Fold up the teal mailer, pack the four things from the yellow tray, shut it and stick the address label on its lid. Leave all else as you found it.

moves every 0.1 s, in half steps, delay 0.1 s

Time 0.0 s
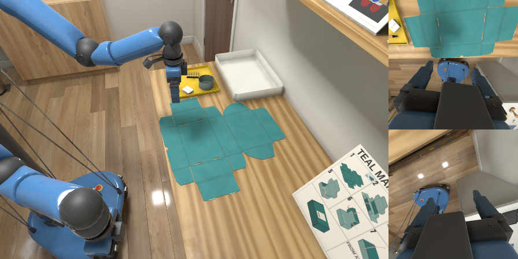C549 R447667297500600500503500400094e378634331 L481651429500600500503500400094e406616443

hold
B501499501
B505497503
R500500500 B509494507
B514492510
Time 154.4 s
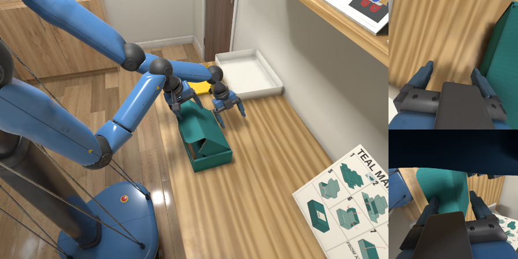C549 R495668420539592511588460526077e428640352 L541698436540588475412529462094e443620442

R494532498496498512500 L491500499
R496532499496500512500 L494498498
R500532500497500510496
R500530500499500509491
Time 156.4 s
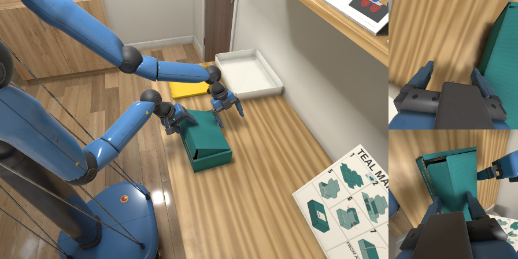C549 R493690419553583516579444524062e419643341 L540698435540588475412529462093e440622441

R492500497492500529500
R491500496491500526509
R488508496494500515500
R485518494498500506513
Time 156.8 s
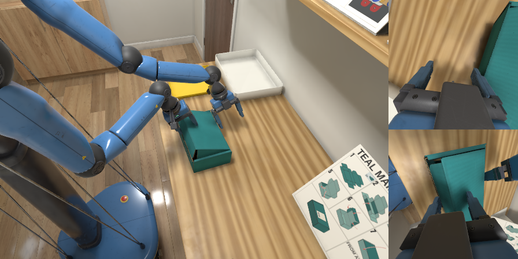C549 R492689419537592511588461527065e424641347 L539699435540588475412529462094e440622441

R486524495498500506500
R486526495497500510500
R490524497497500515500
R492524497495500516500
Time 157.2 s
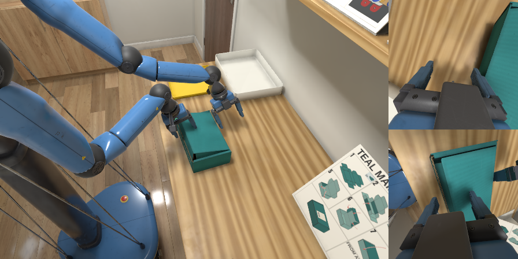C549 R489694418532594510590466527077e424641347 L539698435540588475412529462094e440622441

R496520499495500514500
R496520499497500510500
R498518499498500506500 L500500500
R500512500
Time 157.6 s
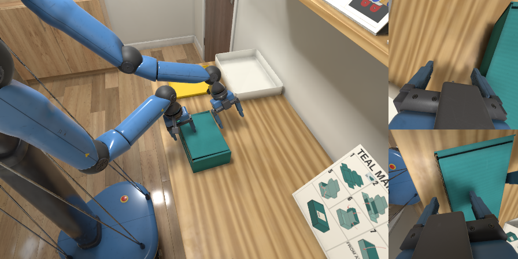C549 R488698417524597507593475528076e426641349 L540699435540588475412529462094e440622441

R500506500
hold
R500502500
hold
R500498500 L502496501
R502480501 L512480504
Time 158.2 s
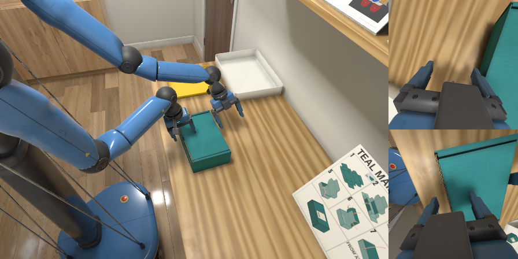C549 R488699417523597507593476528076e426640349 L539699435540588475412529462094e440622441

R503456500 L520462507
R499436484 L511450505499498502500
R501430468501502498460 L498446503
R539452464505510489460 L492444501500498500500
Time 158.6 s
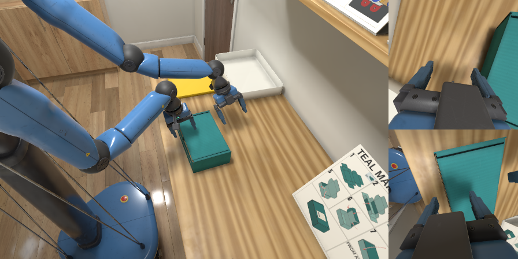C549 R488691416523597507593476528076e426641349 L542691436540588475413529461094e441622442

R582480465508518479460 L484446501500496500460
R600492464509522474500 L458460504498500503460
R604490459508522471500 L426476506495502506460
R600486454508522471466 L411482507493504507500
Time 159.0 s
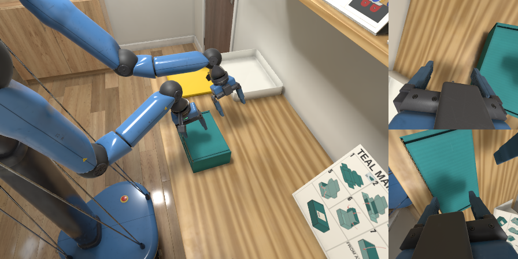C549 R499684409534594509592465518074e427641346 L539681437540588476413528459094e435627441

R596484449508520471500 L409482506493504507460
R591480442506518472500 L409482506495504506460
R589478438504518471500 L414484502495504506460
R587476434505518469500 L447490501496504505465
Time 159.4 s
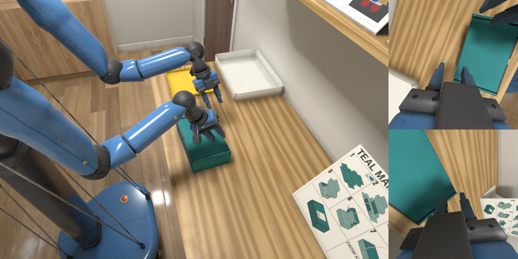C549 R524681397555583507583445500033e429641344 L518676439535589471411522460035e419635441

R585474431504516471500 L483498500
R580472427501514471500
R577470425499514470500
R569468422499514470500
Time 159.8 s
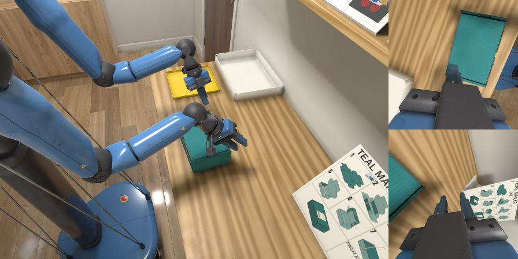C549 R542675382572569501569428489033e431641342 L511674439533589469410520462000e415637441

R564464418499512470500
R559462415499510470500
R554462411498510469500
R550462410497510470500
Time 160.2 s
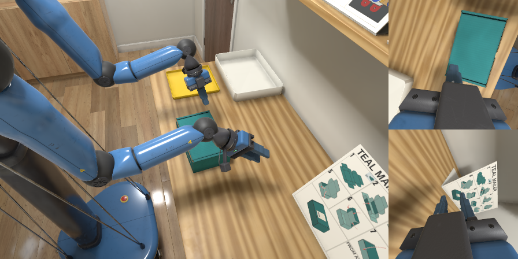C549 R557668365585552494550415483033e433641339 L511674439533589469410519462000e415637441

R546460410494508471500
R539458405492506470500
R533458403491506471500
R526458403490504473500
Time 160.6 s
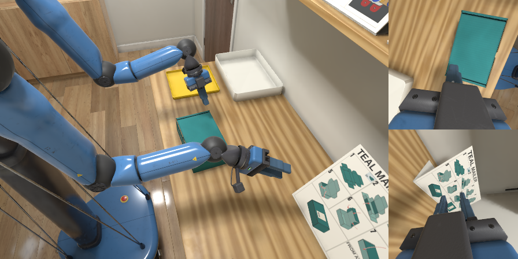C549 R568660344594532487530406484033e434641336 L511674439533589469410519462000e415637441

R519458402490502473500
R511460399487502473500
R505460400486500475500
R497464402485496477500
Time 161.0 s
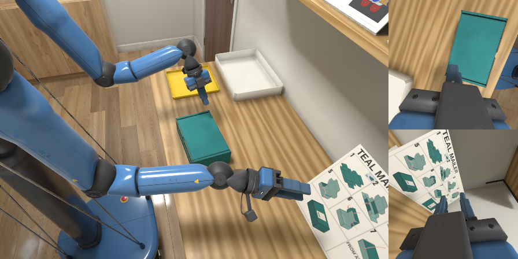C549 R573651323598511484509401492033e435640331 L511674439533589469410519462000e415637441

R488468400482494477500
R478476400480492480500
R468484405482488484500
R457496412483484490500
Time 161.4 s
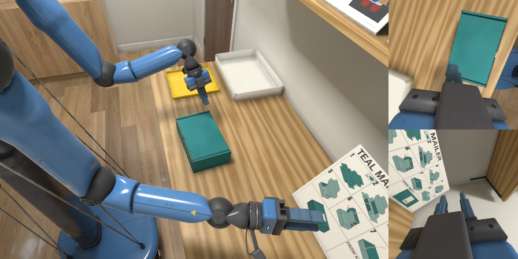C549 R571644301599492488492400505033e435640326 L511674439533589469410519462000e415637441

R449506416482482494500
R441518425484482498500
R434526435486480502500
R427534444489478505500
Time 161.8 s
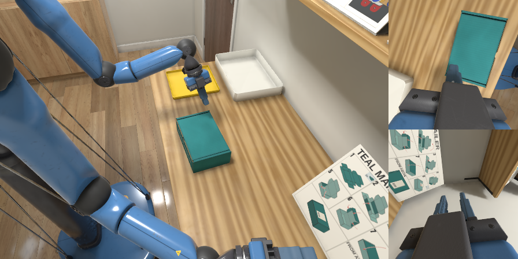C549 R562645284599486501486402515033e433640319 L511674439533589469410519462000e415637441

R423540449491480509500
R420542457495480511500
R416544466498480513500
R412544471499480514500
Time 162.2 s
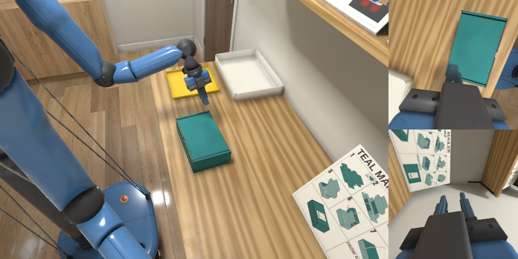C549 R543655270598493519489403521033e430640314 L511674439533589469410519462000e415637441

R410544477502480514500
R410542482505480516500
R408540488507482517500
R404538492508482516500
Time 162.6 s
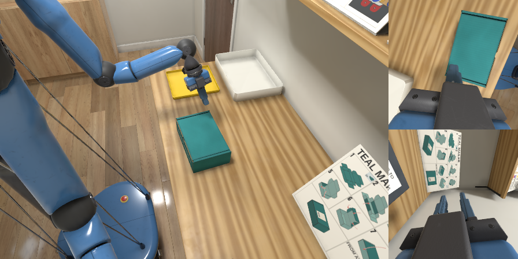C549 R522665265594504534497402518033e426640310 L511674439533589469410519462000e415637441

R404536497511482515500
R404530500513484517500
R412526506514484515500
R445516505509490509500
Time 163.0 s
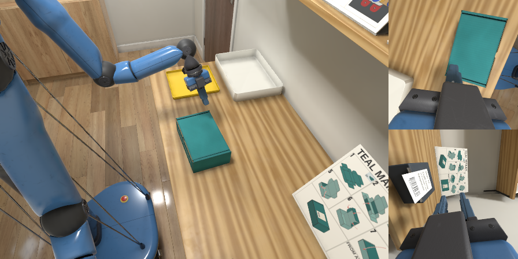C549 R501673263588512546508401510033e422640307 L511674439533589469410519462000e415637441

R482504502502496504500
R499500502
hold
hold
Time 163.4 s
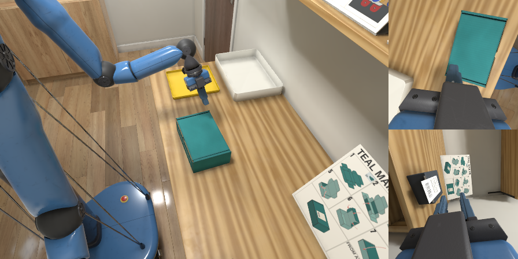C549 R493675264585514550512401507033e420639306 L511674439533589469410520462000e415637441

hold
R500500500
R500510500e501510498 L500510500e502510501
R500524500e500524500 L500524500e502524501
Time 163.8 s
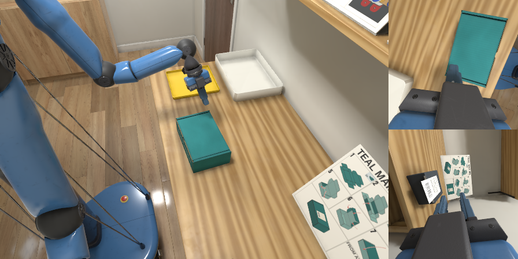C549 R493675264585514550512401507033e420639306 L511675439533589469410520462000e415637441

R500534500e500536500 L500534500e500536500
R500530500e500534500 L500532500e500534500
R500518500e500522500 L500520500e502522501
R500506500
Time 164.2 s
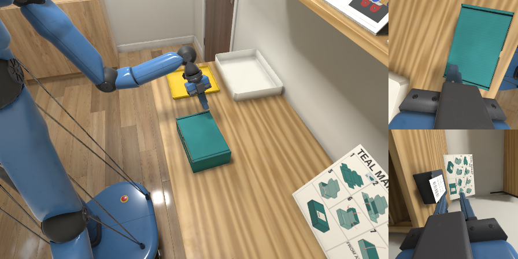C549 R493682264585514550512401507033e421646306 L511682439532589469410519462000e415644441

hold
hold
hold
hold
R507530507501500498500
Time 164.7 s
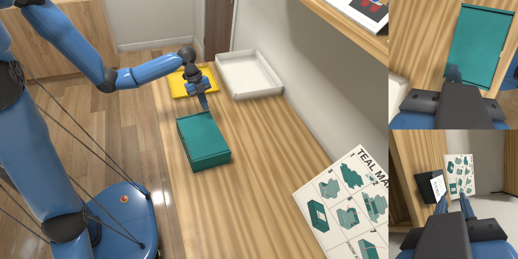C549 R493682264585514550512401507033e421647306 L511682439533589469410520462000e415644441

R515558516501500496500
R522564518501500496500
R522556518502500497500
R521538515
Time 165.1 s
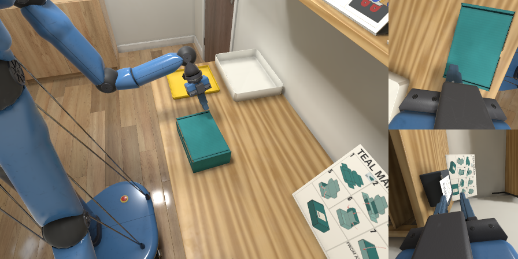C549 R496691266586512550510401506033e423645302 L511682439533589469410519462000e415644441

R522520514
R522508514
R522504514
R513502509
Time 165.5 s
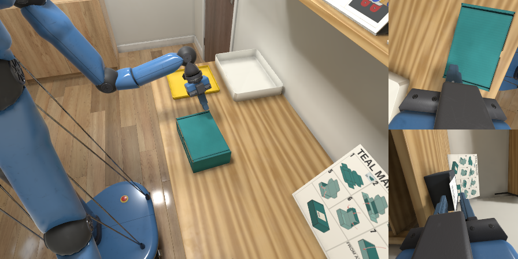C549 R501698270586510551509401505033e426644299 L511682439533589469410519462000e415644441

hold
hold
R498500499500500500468
R500500500
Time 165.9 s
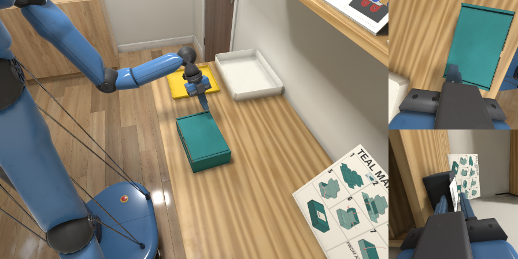C549 R503698271586511550509401505033e427644300 L511682439533589469410519462000e415644441

hold
hold
hold
hold
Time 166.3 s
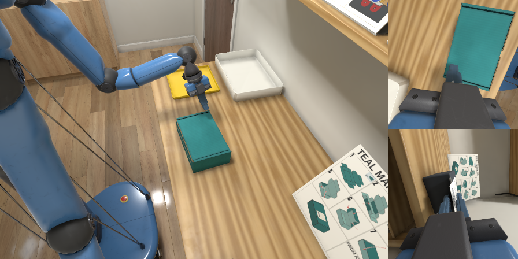C549 R503698271586511550509401505017e427644300 L511682439533589469410519462000e415644441

hold
hold
hold
hold
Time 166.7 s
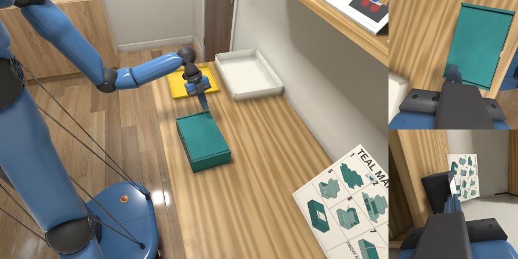C549 R503698271586509550508400505000e427644299 L511682439533589469410520462000e415644441

R500488500
R500466500
R498438499500500497500
R505426504502500494500
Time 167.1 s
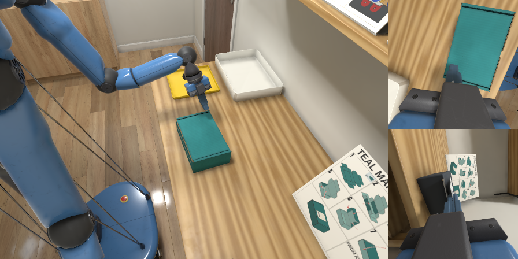C549 R503693271586510550509401505000e425645303 L511682438532589469410519462000e415645441

R536446521498500496500
R572476540492500501500
R585492554490500503500
R581498561492500501500
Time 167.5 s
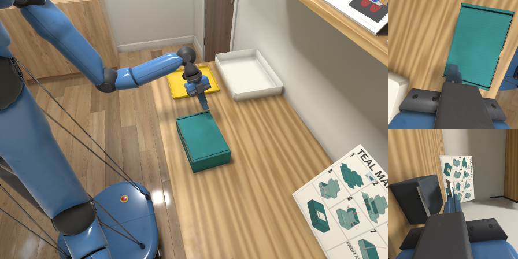C549 R514683277586511550508401509000e424648311 L511682439533589469410520462000e415644441

R577500568493502503500
R573498573493502503500
R564496578
R559496582497502500500
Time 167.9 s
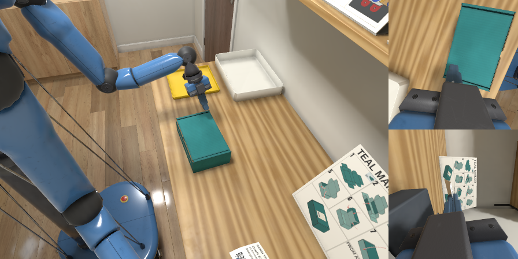C549 R530683293586516549510401514000e426648317 L511682439533589469410519462000e415644441

R557496585497504500500
R550496591497502500500
R542494592497502500500
R535492595
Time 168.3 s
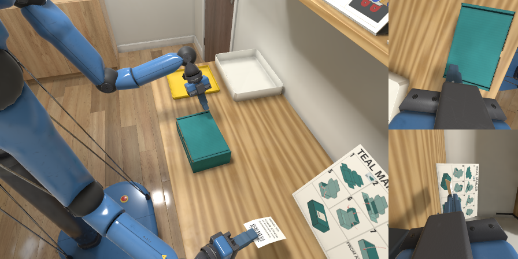C549 R542682312586517548511402516000e425649323 L511682439533589469410519462000e415644441

R529492597498502499500
R523492601500502497500
R515494602501502498500
R508492602501502498500
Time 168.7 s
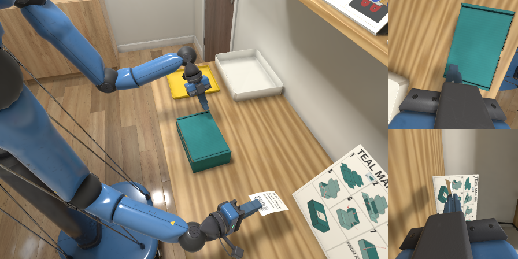C549 R548680334587517546510402516000e423650328 L511682439533589469410519462000e415644441

R501492602501502498500
R493490601501502498500
R483490602502502497500
R477490600504502498500
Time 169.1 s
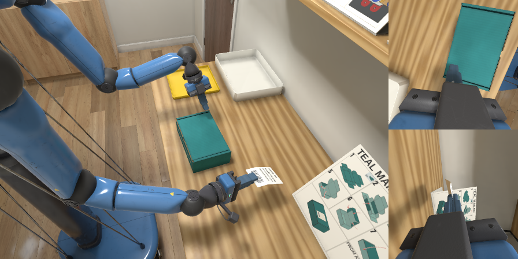C549 R547678356588515544509402515000e418650331 L511682439533589469410519462000e415644441

R470492597504502498500
R462492593504502498500
R454492590506502499500
R448492586506500499500
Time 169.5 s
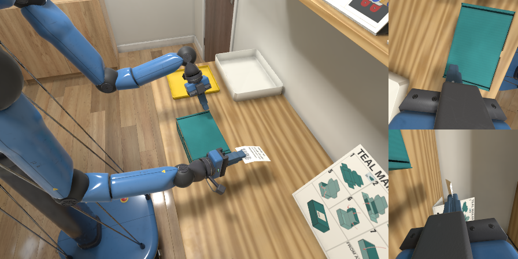C549 R540676378590513543508401512000e413651331 L511682439533589469410519462000e415644441

R440494583506500499500
R434494578506502499500
R427496570506502499500
R423498563506500499500
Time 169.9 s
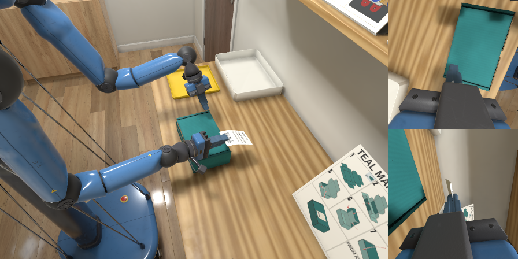C549 R526675395590511542508401508000e408650329 L511682439533589469410519462000e415644441

R416502555504500501500
R412504547504502501500
R413514536
R419524523499500502500
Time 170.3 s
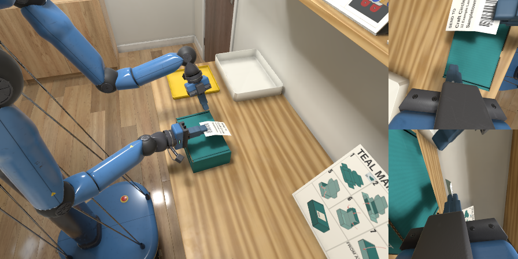C549 R507676406591510540509400504000e406650323 L511682439533589469410519462000e415644441

R449518512499500502500
R482506504
R499502502
hold
